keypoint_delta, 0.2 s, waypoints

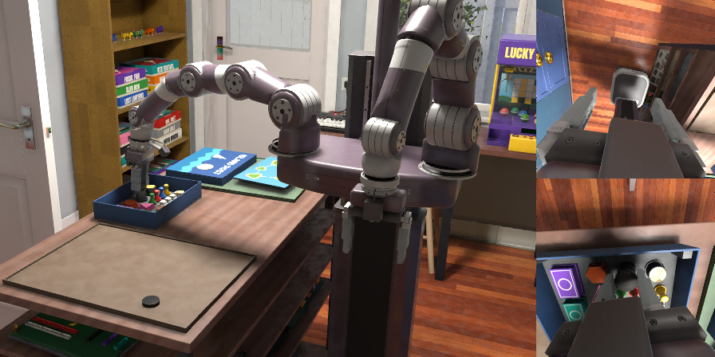R -394 680 1804, -10 100 2, 25 0 97, 38. L 211 524 1053, 0 100 0, -92 0 39, 94. Base. Camera 738, 1 34 94, 100 -2 0

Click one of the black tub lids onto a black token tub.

R500511500502499510497499491 L500500500 B500500500
